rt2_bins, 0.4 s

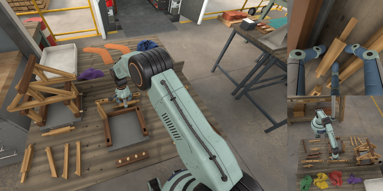R 547 162 801, -10 0 -100, 100 0 -10, 50, tips 0 -33 146, 28 17 147, -28 17 147. Base. Head -17 53. Camera 43 188 1526, 58 -18 -80, -30 -96 0

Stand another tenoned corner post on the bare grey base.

0 128 128 128 128 128 128 224 128 141 127 120 123 127 139 121 128 128 128 128 128 128
